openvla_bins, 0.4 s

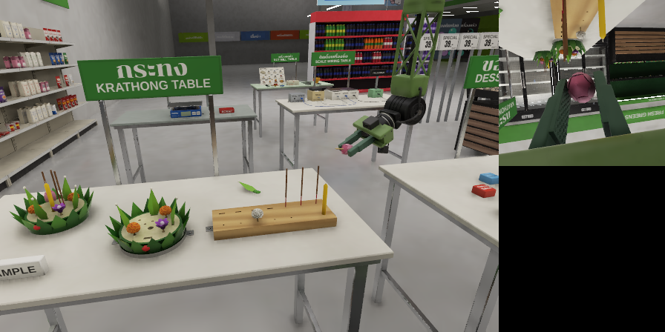R 283 -44 879, -82 55 -14, 44 47 -77, 30. Base. Camera 490, -3 -93 -36

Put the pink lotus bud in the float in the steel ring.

128 128 128 128 128 128 71 128 128 135
